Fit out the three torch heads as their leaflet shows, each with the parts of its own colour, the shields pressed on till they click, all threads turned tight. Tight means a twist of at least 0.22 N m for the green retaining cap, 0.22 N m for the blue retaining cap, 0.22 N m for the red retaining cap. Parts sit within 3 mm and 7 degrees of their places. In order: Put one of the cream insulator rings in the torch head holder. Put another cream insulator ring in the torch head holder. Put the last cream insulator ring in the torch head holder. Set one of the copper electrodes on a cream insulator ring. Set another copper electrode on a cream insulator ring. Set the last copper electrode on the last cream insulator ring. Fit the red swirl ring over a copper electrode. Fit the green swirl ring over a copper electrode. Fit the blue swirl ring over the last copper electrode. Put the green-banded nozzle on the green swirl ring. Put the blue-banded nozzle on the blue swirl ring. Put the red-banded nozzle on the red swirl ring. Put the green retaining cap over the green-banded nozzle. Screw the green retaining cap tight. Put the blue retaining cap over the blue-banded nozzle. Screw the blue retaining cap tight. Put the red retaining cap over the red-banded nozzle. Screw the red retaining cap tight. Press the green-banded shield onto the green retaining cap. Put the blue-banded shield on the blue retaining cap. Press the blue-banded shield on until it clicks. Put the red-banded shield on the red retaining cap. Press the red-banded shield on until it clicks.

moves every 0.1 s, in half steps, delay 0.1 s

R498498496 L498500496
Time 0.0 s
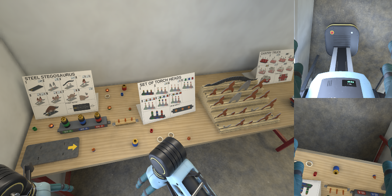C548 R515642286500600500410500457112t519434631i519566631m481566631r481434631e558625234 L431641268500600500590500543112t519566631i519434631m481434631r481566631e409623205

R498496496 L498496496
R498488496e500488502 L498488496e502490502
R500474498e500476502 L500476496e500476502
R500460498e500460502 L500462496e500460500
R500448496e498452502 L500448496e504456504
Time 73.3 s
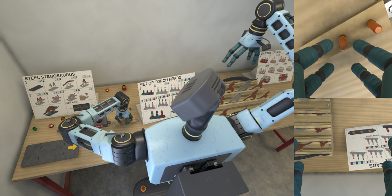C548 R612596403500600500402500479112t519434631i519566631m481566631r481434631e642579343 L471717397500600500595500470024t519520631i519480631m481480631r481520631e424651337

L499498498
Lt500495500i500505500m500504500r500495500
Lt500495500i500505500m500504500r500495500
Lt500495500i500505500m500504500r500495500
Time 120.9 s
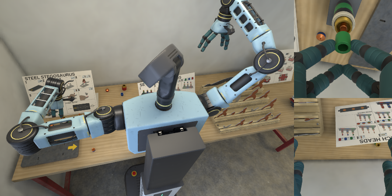C548 R590596434500600500402500479112t519434631i519566631m481566631r481434631e619579375 L376686384474596487546501411015t519515631i519484631m481494628r481506628e399629315

L502518499500500500500
L501514497
L502508499
L502504499
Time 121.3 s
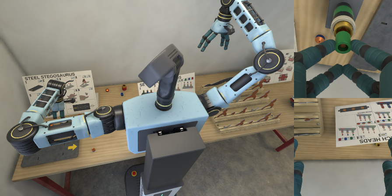C548 R590596434500600500402500479112t519434631i519566631m481566631r481434631e619579375 L376690384474596486546500411015t519515631i519484631m481494628r481506628e399629316

hold
hold
L502498496
hold
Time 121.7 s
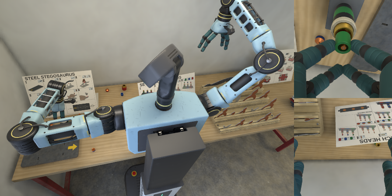C548 R590596434500600500402500479112t519434631i519566631m481566631r481434631e619579375 L376691384474596487546500411015t519515631i519484631m481494628r481506628e399629316

hold
L501500497
L501502497
L501504497
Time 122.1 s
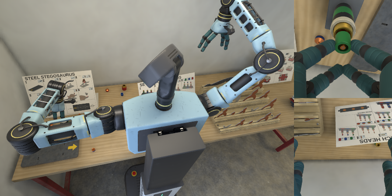C548 R590596434500600500402500479112t519434631i519566631m481566631r481434631e619579375 L376691384474596487546500411015t519515631i519484631m481494628r481506628e399629316

hold
L501504497
L502504499
L502506499
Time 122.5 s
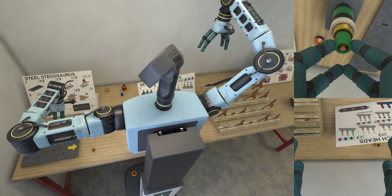C548 R590596434500600500402500479112t519434631i519566631m481566631r481434631e619579375 L376692384474596487546500411015t519515631i519484631m481494628r481506628e399629316

L502506499
L501508497
L501510497
hold
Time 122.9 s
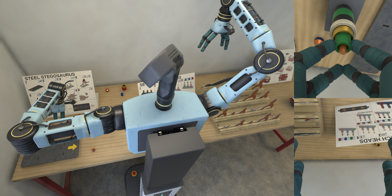C548 R590596434500600500402500479112t519434631i519566631m481566631r481434631e619579375 L376694384474596487546500411015t519515631i519484631m481494628r481506628e399629316

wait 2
Lt500495498i500510496m500503498r500497498
Lt500499500i500502500m500501500r500499500
Lt500502500i500498500m500499500r500502500
Lt500503500i500496500m500497500r500504500
Lt500506500i500494500m500491501r500509501
L502500499t500507500i500493500m500488502r500512502
